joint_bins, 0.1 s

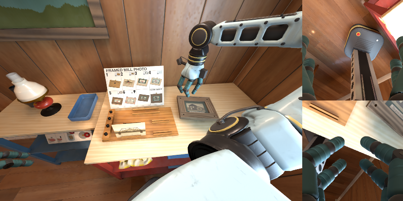R joints 26 132 -20 126 129 -82 108, 300 -393 312, -7 0 -100, -6 -100 0, 20, tips 19 -18 131, 19 18 131, -19 18 131, -19 -17 131. L joints 105 73 -90 121 -79 99 -22, 392 278 267, 0 0 -100, 32 -95 0, 112, tips 19 66 131, 19 -66 131, -19 -66 131, -19 66 131. Torso joints 758. Base. Head -36 46. Camera 117 -48 619, 56 -41 -72, -59 -81 0

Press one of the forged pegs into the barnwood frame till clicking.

128 128 128 128 128 128 128 46 128 128 128 128 128 128 128 128 128 128 128 128 128 128 128 128 128 128 128 255 128 128 128 128 128 128 128 128 128 128 128 128 128 128 128 128 128 128
